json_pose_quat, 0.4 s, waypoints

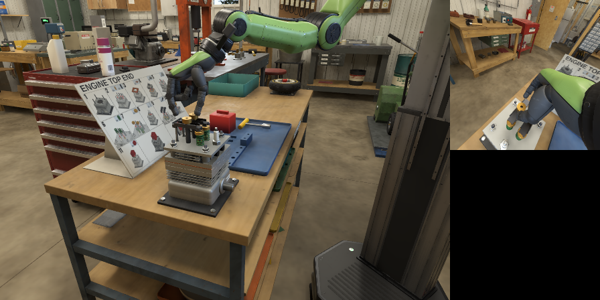R 709 -225 1052, 18 27 -95, 83 -56 0, 22, tips 14 21 124, 15 71 126, 7 44 73, -10 40 66. Base. Camera 969 365 1240, -48 -77 -42, -85 53 -1
{"arm": {"position": [0.709, -0.225, 1.052], "rotation": [0.077, -0.870, -0.464, -0.144], "gripper": 0.022, "thumb": [0.014, 0.021, 0.124], "index": [0.015, 0.071, 0.126], "middle": [0.007, 0.044, 0.073], "ring": [-0.010, 0.040, 0.066]}, "base": [0.000, 0.000, 0.000]}

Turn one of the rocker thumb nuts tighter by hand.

{"arm": {"position": [0.709, -0.224, 1.052], "rotation": [0.044, -0.824, -0.562, -0.060], "gripper": 0.019, "thumb": [0.015, 0.022, 0.124], "index": [0.015, 0.070, 0.126], "middle": [0.006, 0.044, 0.072]}}
